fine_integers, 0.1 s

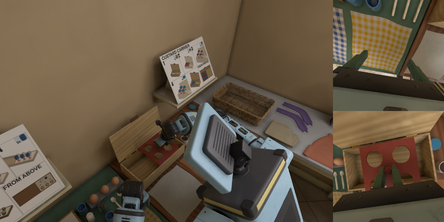R 600 -4 178, 45 3 -89, 6 -100 0, 19. L 402 342 149, 0 0 -100, 0 -100 0, 110. Base. Camera 15 581 1141, 51 -57 -65, -75 -67 0
59968,-359,17805,-30403,-877,-7294,1867,40153,34247,14884,-31415,-2,0,11000,0,0,0

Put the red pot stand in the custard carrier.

60006,-183,17824,-30401,-877,-7300,0,40146,34249,14885,-31416,-2,-1,11000,-1,-22,-2
